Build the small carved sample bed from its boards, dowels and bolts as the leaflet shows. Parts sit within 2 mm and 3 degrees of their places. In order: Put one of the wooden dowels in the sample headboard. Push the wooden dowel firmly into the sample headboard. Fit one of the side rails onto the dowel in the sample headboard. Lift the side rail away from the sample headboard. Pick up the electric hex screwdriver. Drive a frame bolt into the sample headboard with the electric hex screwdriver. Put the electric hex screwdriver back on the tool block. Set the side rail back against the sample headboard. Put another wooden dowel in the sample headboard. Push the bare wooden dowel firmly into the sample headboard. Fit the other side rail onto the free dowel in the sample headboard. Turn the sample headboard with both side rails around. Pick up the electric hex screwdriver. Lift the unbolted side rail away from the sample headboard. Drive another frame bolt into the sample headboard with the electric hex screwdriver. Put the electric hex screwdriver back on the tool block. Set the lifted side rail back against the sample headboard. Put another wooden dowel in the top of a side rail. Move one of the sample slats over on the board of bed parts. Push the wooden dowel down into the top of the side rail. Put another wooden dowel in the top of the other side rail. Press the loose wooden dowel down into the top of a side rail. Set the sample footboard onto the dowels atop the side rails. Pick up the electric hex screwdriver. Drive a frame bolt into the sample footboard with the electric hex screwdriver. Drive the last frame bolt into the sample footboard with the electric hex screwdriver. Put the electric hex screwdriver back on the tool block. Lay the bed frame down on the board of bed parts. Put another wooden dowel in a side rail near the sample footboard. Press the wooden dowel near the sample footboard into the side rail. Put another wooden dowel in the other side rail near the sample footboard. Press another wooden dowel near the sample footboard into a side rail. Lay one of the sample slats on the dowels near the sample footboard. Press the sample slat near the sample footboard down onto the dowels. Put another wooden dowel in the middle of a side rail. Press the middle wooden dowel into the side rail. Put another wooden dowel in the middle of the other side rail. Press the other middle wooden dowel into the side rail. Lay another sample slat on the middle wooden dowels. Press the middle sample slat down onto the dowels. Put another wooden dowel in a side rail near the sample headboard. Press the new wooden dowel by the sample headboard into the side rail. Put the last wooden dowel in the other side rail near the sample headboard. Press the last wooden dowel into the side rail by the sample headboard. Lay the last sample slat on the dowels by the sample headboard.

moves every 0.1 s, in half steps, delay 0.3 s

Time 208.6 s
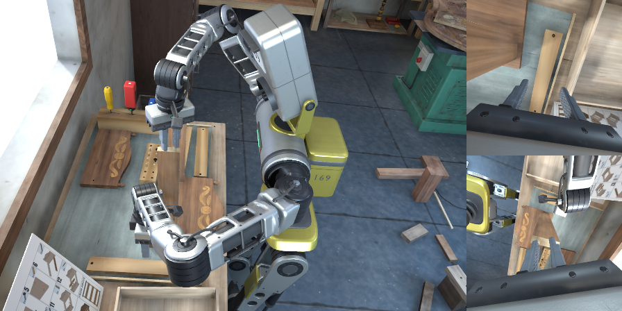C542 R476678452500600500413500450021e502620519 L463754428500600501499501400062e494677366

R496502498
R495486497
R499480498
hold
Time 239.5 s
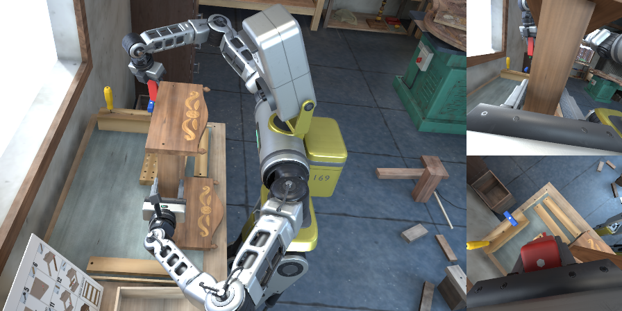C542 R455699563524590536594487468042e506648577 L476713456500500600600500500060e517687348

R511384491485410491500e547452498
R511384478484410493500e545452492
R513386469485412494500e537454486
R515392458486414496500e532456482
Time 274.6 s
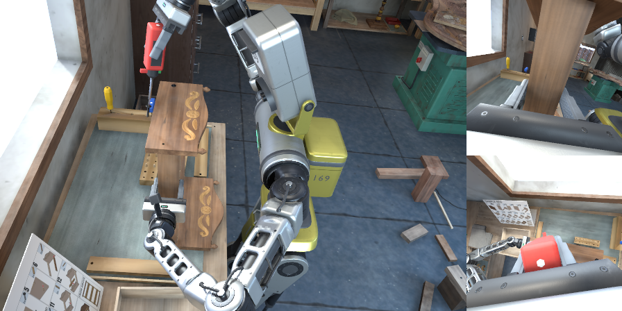C542 R465622466462590478457504590042e509616536 L476713456500500600600500500060e517687348

R515516458506492495500
R507520479
R502512493
R502502499500500500500
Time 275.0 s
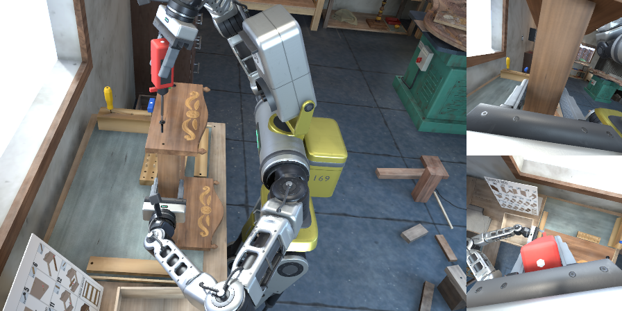C542 R470624453469593482450501587042e509615517 L476713456500500600600500500060e517687348

hold
hold
R498504501
R497512503
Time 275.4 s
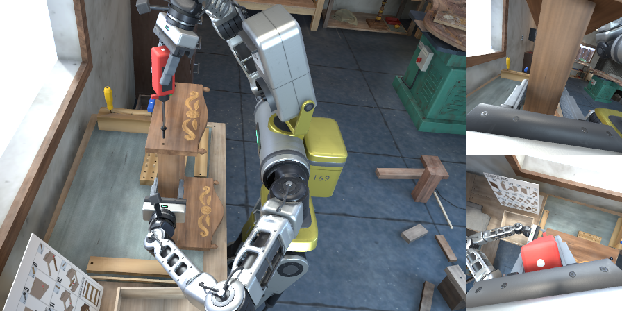C542 R470626452469593482450500587042e509616517 L476713456500500600600500500060e517687348

R497516503
R500518503
R501516502
R502510499
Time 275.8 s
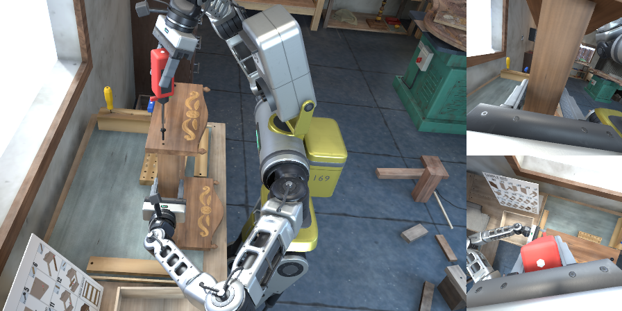C542 R469628452469593482450500587042e508616519 L476713456500500600600500500060e517687348

R502508499
R500508500
R500510500
R497512500
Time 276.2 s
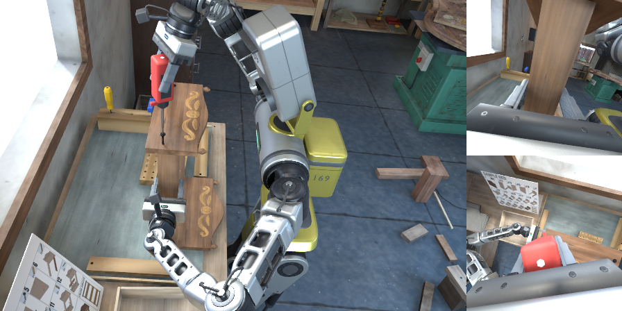C542 R470631452469593481450501587042e507617521 L476713456500500600600500500060e517687348

hold
hold
R499512498
hold
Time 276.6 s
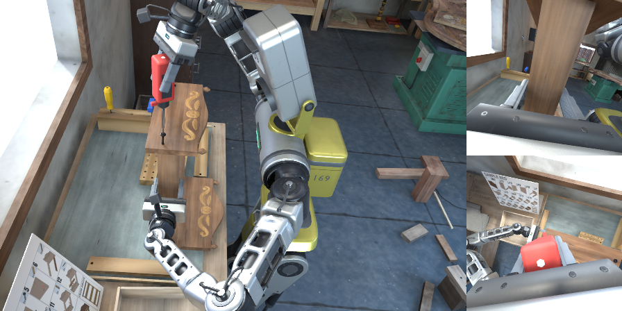C542 R470631453468593481450501587042e507617522 L476713456500500600600500500060e517687348

hold
hold
hold
hold
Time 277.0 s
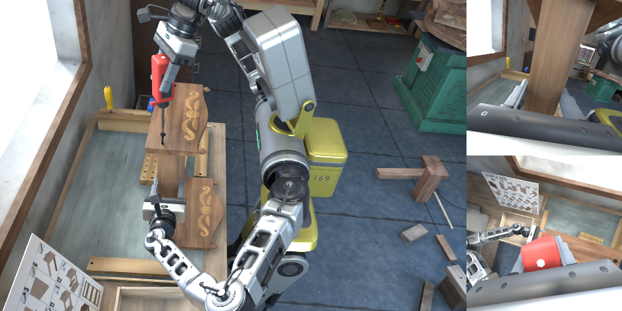C542 R470631452468593481450501587042e507617522 L476713456500500600600500500060e517687348

hold
hold
hold
R497500500
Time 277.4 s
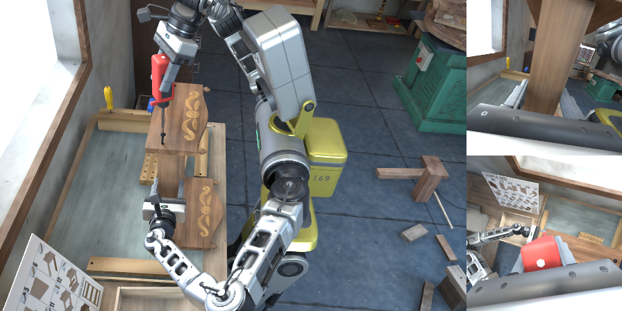C542 R470631452468593481450501587042e507617521 L476713456500500600600500500060e517687348

R497488500
R499474498
R502468499
R503480500
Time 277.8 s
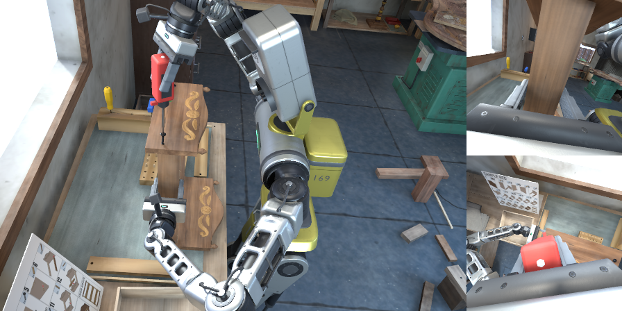C542 R469630452469593482450500587042e507617520 L476713456500500600600500500060e517687348

R501492502
hold
hold
R500504500
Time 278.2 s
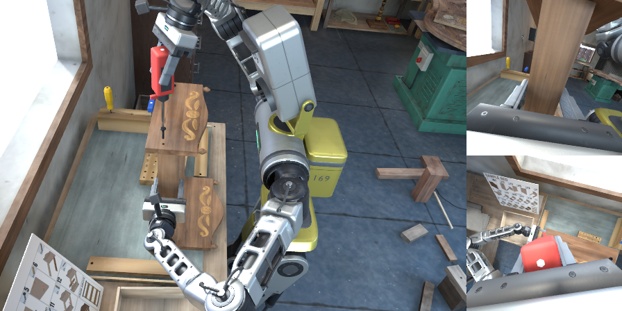C542 R469626452469593482450500587042e508616517 L476713456500500600600500500060e517687348

R499512498
R497516500
R497518500
R500516500
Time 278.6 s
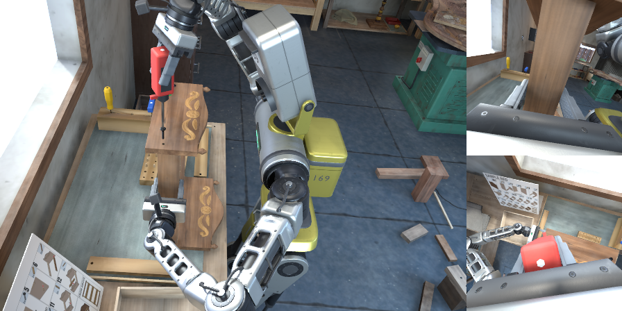C542 R469628452469593482450500587042e508616518 L476713456500500600600500500060e517687348

R500512500
R500508500
R502510499
R500510500
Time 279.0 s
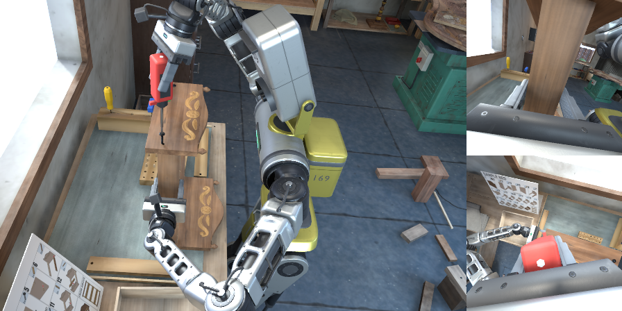C542 R469631452469593482450501587042e506617520 L476713456500501600600500500060e517687348

R499512498
hold
hold
hold
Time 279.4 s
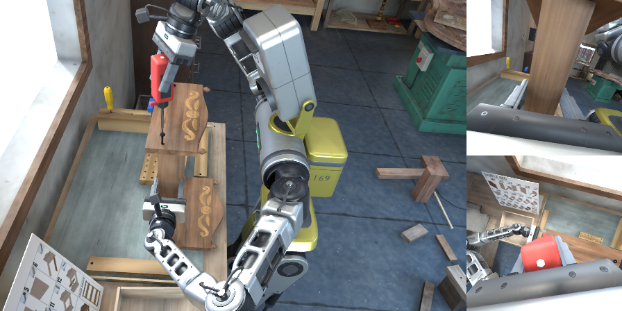C542 R469631452469593481450501587042e506617521 L476713456500501600600500500060e517687348

hold
hold
hold
hold
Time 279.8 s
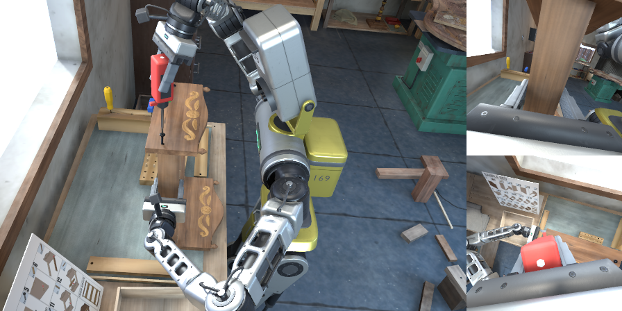C542 R469631452469593481450501587042e506617521 L476713456500501600600500500060e517687348

hold
hold
hold
R497498500
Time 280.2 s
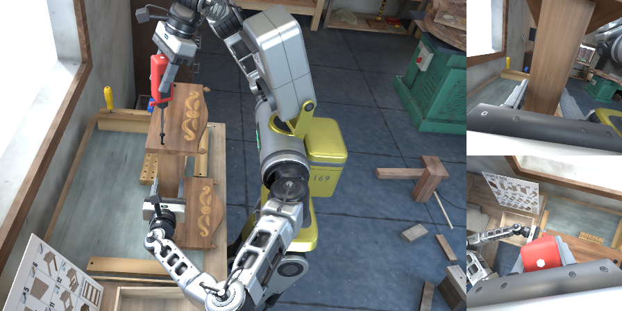C542 R469631452469593481450501587042e506617521 L476713456500501600600500500060e517687348

R497486500
R499472498
R503468500
R503480500
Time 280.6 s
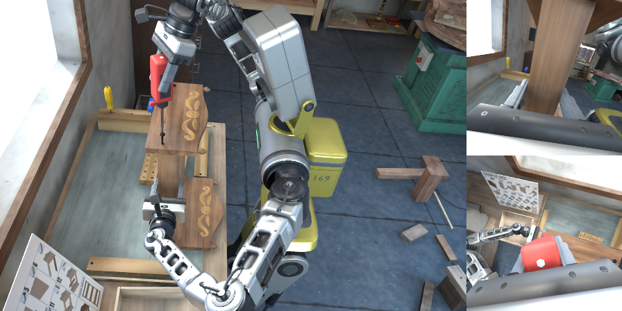C542 R469629452469593482450500587042e507617519 L476713456500501600600500500060e517687348

hold
hold
hold
R501504502
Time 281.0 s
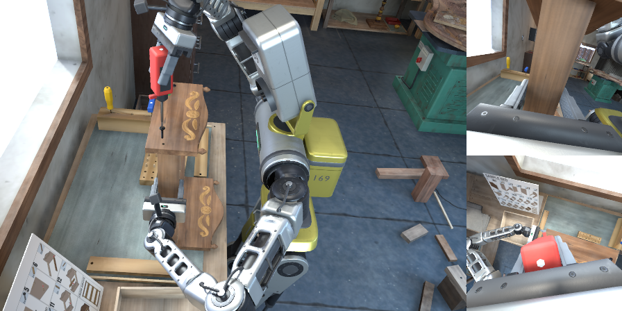C542 R469626452469593482450500587042e508616516 L476713456500501600600500500060e517687348

R503512500
R503516500e500498516
R501518502
R501516502
R501512502
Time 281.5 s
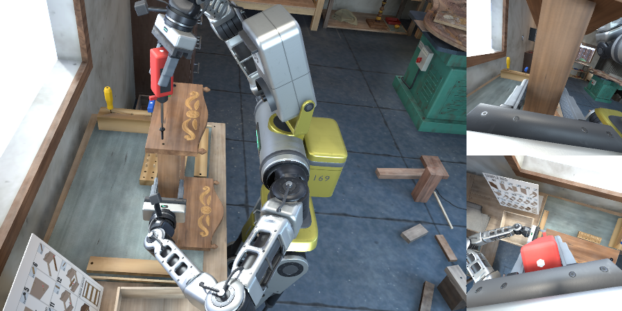C542 R469628452469593482450500587042e508616519 L476713456500501600600500500060e517687348

R503510500
R502508499
R499510498
R499512498
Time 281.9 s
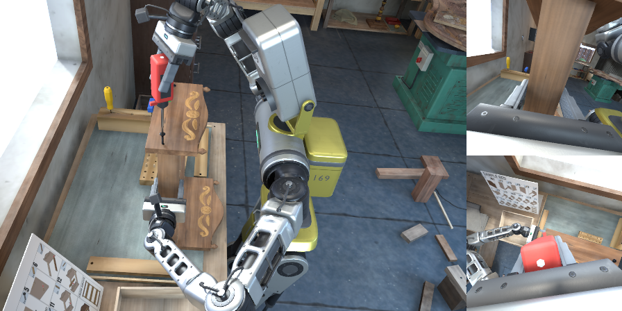C542 R469631452469593481450501587042e507617521 L476713456500501600600500500060e517687348

hold
hold
hold
hold
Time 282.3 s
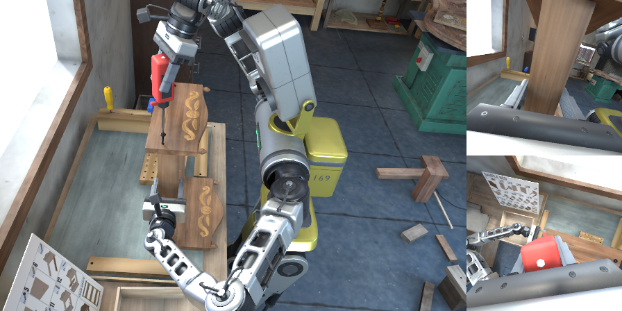C542 R470631452469593481450501587042e507617522 L476713456500501600600500500060e517687348

hold
hold
hold
hold
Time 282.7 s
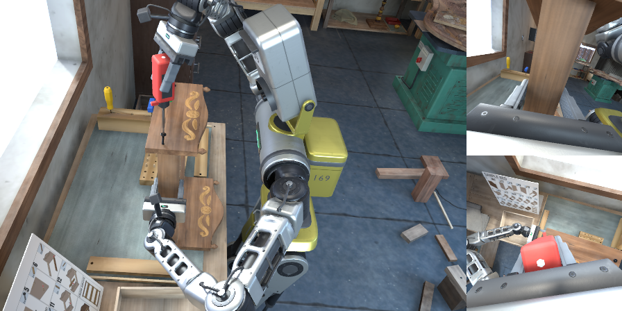C542 R470631452469593481450501587042e507617522 L476713456500501600600500500060e517687348

hold
hold
hold
R501496502
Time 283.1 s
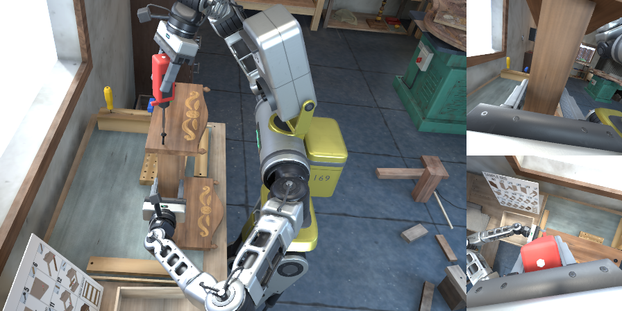C542 R470631452469593481450501587042e507617522 L476713456500501600600500500060e517687348

hold
R500486500
R500472500
R502466499
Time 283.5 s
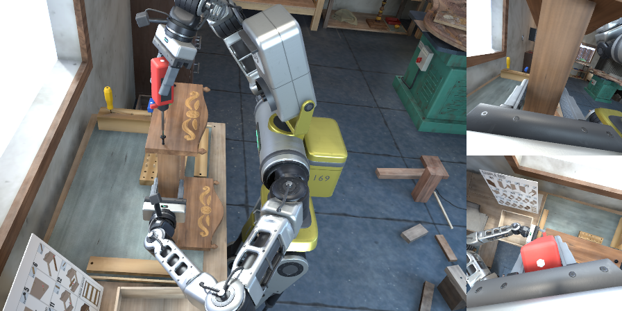C542 R469633452469593482450500587042e506617522 L476713456500501600600500500060e517687348

R502470499
R501480502
R501492502
hold
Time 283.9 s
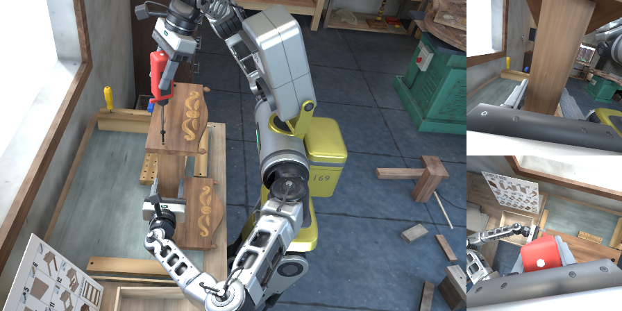C542 R469627452469593482450501587042e508616517 L476713456500501600600500500060e517687348

hold
R500506500
R500512500
R500516500
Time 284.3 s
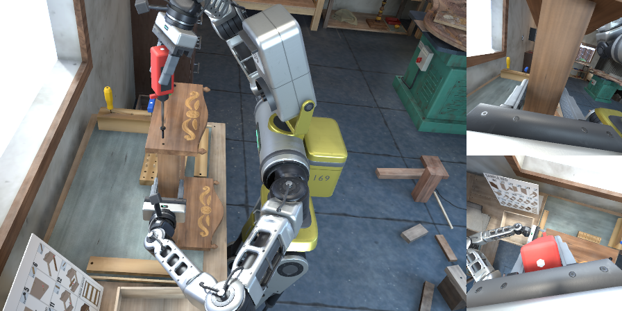C542 R469626452469593482450500587042e508616517 L476713456500501600600500500060e517687348

R502518499
R503516500
R501512502
R500510500
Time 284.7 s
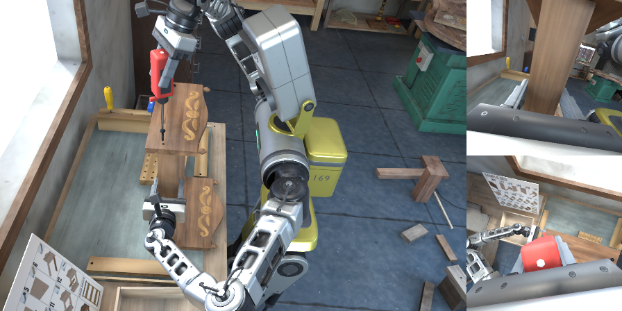C542 R469629452469593482450500587042e507617519 L476713456500501600600500500060e517687348

R500508500
R500504500
R500502500
hold
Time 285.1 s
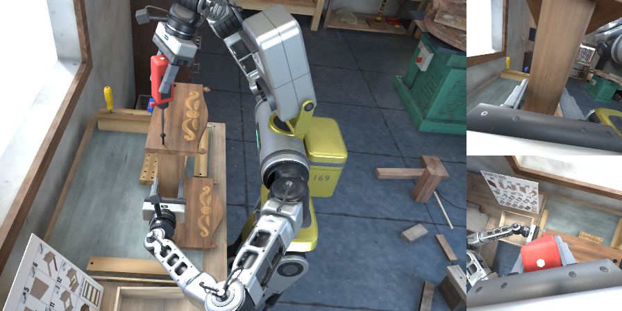C542 R469632452469593482450500587042e506617521 L476713456500501600600500500060e517687348

hold
hold
R501500502
R501506502
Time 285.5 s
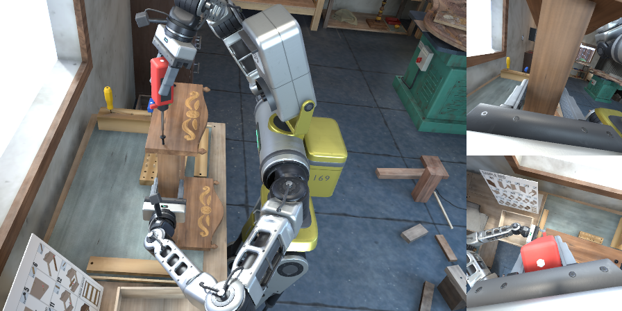C542 R469633452469593482450500587042e506617522 L476713456500501600600500500060e517687348

R500512500
R500512500
R500510500
R502508499
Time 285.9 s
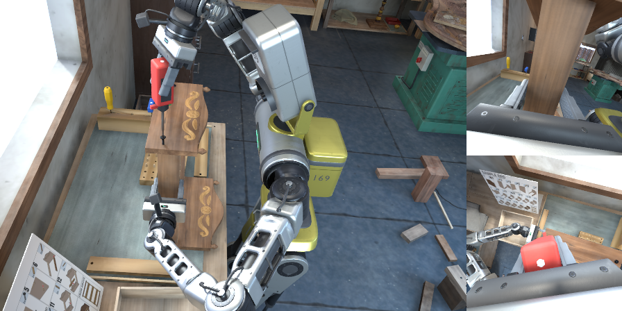C542 R469634452469593482450500587042e505618523 L476713456500501600600500500060e517687348

R502510499
R500514500
R499518498
hold
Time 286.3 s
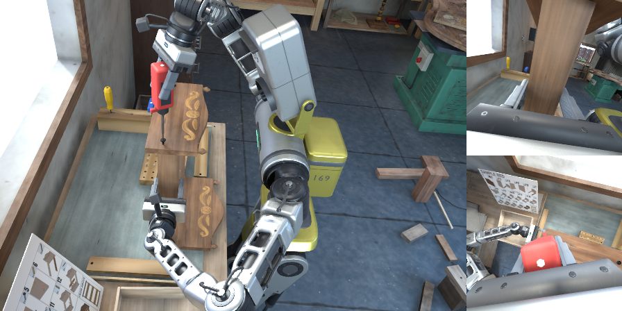C542 R469636452469593481450501587042e505618524 L476713456500501600600500500060e517687348

R497520500
R496522498
hold
hold
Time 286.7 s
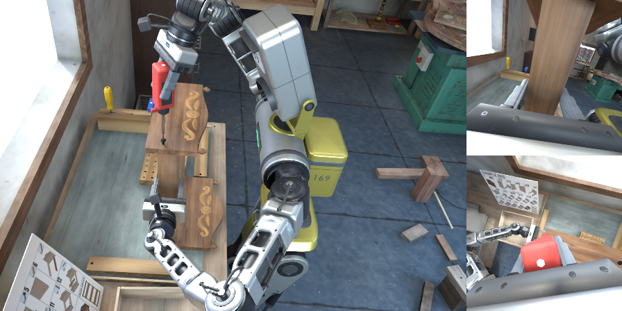C542 R470636452468593481450501587042e505618524 L476713456500501600600500500060e517687348

hold
hold
hold
hold
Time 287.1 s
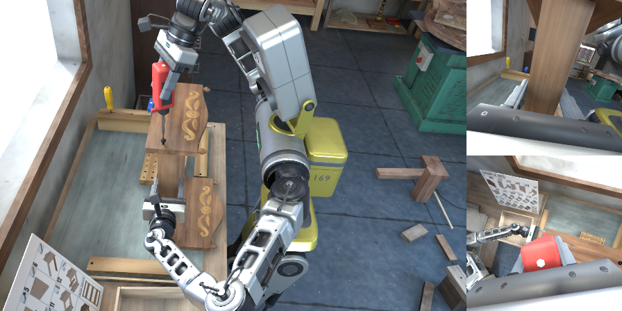C542 R470636452468593481450501587042e505618524 L476713456500501600600500500060e517687348

R497520497
hold
R496520498
R496520498
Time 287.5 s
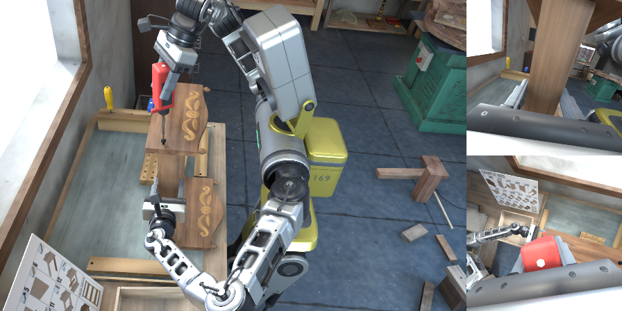C542 R470636452469593481450501587042e505618524 L476713456500501600600500500060e517687348

hold
hold
hold
R496520498
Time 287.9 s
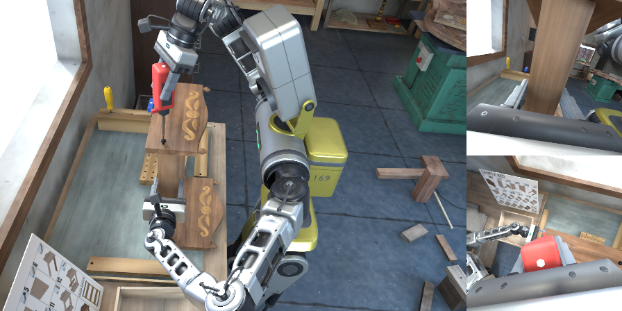C542 R470636453469593481450501587042e505618525 L476713456500501600600500500060e517687348

hold
hold
R497520497
hold
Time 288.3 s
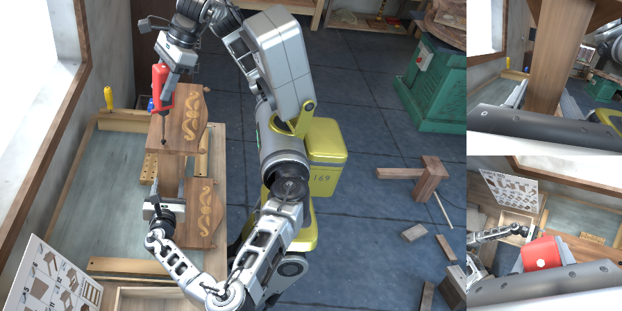C542 R470637453469593481450501587042e504618525 L476713456500501600600500500060e517687348

R497520497
hold
R496520498
hold
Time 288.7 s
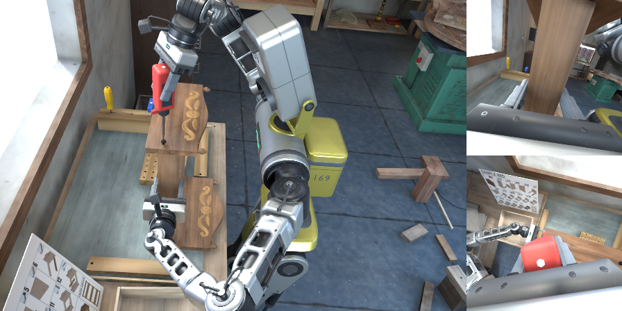C542 R470637453468593481450501587042e504618525 L476713456500501600600500500060e517687348

hold
R497520497
hold
R497520497
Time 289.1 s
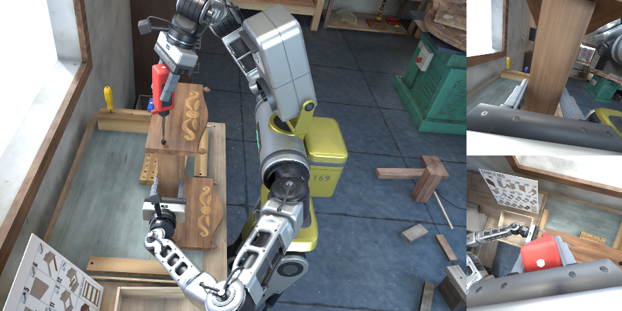C542 R470637453469593481450501587042e504619525 L476713456500501600600500500060e517687348

hold
R496520498
R496520498
hold
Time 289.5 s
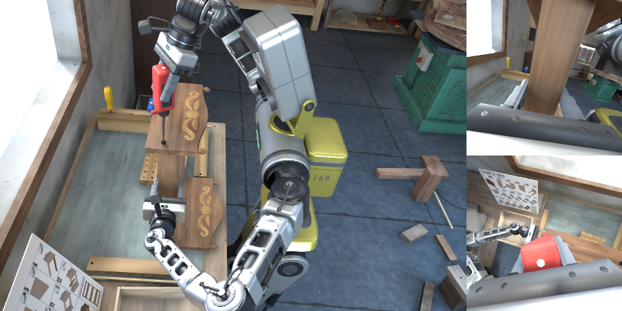C542 R470637453468593481450501587042e504619525 L476713456500501600600500500060e517687348

R497522497
hold
hold
hold
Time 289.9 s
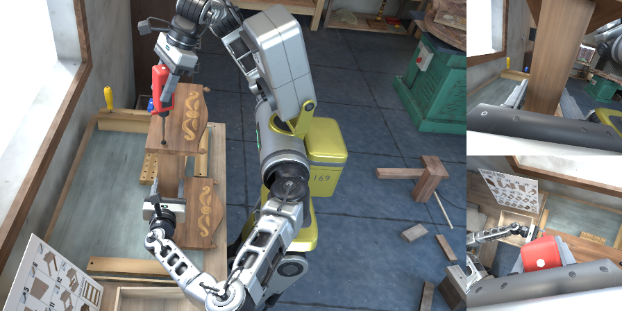C542 R470638453469593481450501587042e504619525 L476713456500501600600500500060e517687348

hold
hold
R497522497
hold
